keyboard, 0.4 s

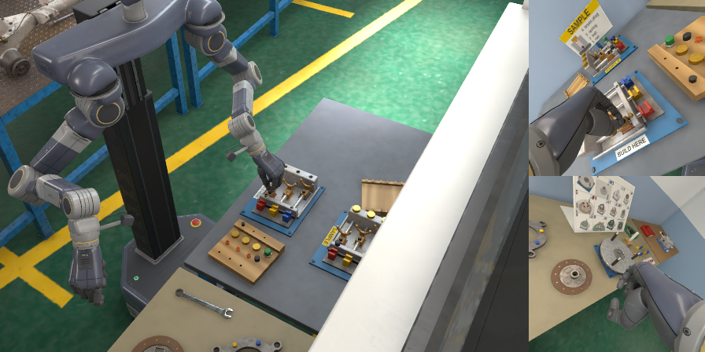R -415 1136 724, 0 100 0, 8 0 -100, 10, tips 18 29 106, 18 65 108, 6 43 74, -10 40 66, -21 39 59. L -2 1296 1225, 0 100 -1, -84 0 55, 0, tips 14 -43 124, 16 -54 125, 7 -44 68, -10 -41 61, -22 -40 55. Base. Camera 1358, -1 71 70, 100 2 0

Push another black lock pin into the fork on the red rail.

R> a1 L> a1 f9 w1 thumb 1 -10 -4 index 2 10 -4 middle 0 0 -3 ring 0 -1 -3 little 0 -2 -3
